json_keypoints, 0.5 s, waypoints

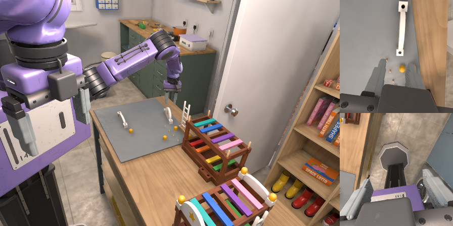R 347 -90 544, 0 0 -100, 0 -100 0, 94. L 145 736 154, 0 -1 -100, 80 60 -1, 38. Base. Camera 644 -273 793, -37 76 -54, 87 49 10
{"right": {"points": [347.3, -89.9, 664.3, 347.5, -32.8, 544.3, 347.3, -146.8, 544.2]}, "left": {"points": [145.5, 737.7, 274.0, 168.7, 753.6, 153.8, 122.3, 719.1, 154.2]}, "base": [0.0, 0.0, 0.000]}

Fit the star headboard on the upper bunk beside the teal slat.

{"right": {"points": [347.7, -89.8, 664.1, 347.8, -32.8, 544.1, 347.7, -146.8, 544.1]}, "left": {"points": [133.4, 763.4, 212.0, 154.4, 783.5, 92.0, 113.1, 743.0, 91.9]}, "base": [-0.1, 0.0, 0.000]}
